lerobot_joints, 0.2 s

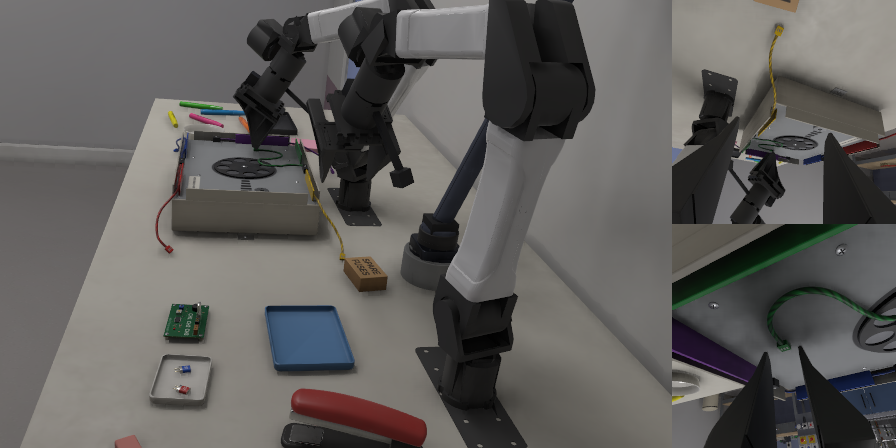R joints -45 -27 136 43 75 -25, 239 -444 81, 49 -13 -86, 28 96 1, 26. L joints 74 -6 107 45 87 -5, 150 -35 158, 11 -57 -82, 98 18 1, 75. Camera 403 918 489, -23 -89 -39, -97 20 10
{"right_j1.pos": -45.2, "right_j2.pos": -26.6, "right_j3.pos": 136.0, "right_j4.pos": 43.5, "right_j5.pos": 75.1, "right_j6.pos": -25.5, "right_grip.pos": 34, "left_j1.pos": 74.1, "left_j2.pos": -6.5, "left_j3.pos": 106.7, "left_j4.pos": 44.7, "left_j5.pos": 87.1, "left_j6.pos": -5.0, "left_grip.pos": 100}

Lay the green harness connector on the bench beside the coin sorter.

{"right_j1.pos": -44.9, "right_j2.pos": -26.1, "right_j3.pos": 137.1, "right_j4.pos": 41.8, "right_j5.pos": 75.3, "right_j6.pos": -25.1, "right_grip.pos": 34, "left_j1.pos": 74.1, "left_j2.pos": -6.5, "left_j3.pos": 106.7, "left_j4.pos": 44.7, "left_j5.pos": 87.1, "left_j6.pos": -5.0, "left_grip.pos": 99}
